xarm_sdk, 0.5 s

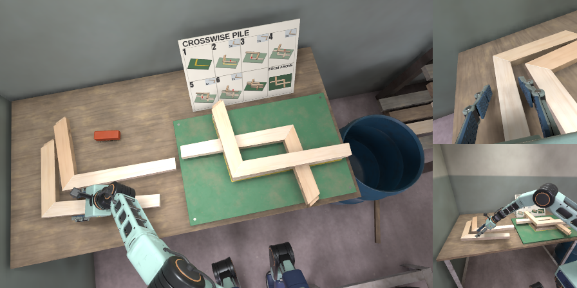R 543 567 49, 14 74 -66, 98 -18 0, 64. Base. Camera 343 104 1061, 28 -6 -96, -26 -97 -2
arm.set_servo_cartesian([543.5, 567.1, 49.4, 179.9, -48.4, 79.7])
arm.set_gripper_position(393)
base.move(0.0, 0.0, 0.0)

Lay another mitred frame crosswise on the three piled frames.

arm.set_servo_cartesian([545.8, 572.2, 32.7, 179.9, -48.3, 79.8])
base.move(-0.1, 0.0, 0.0)
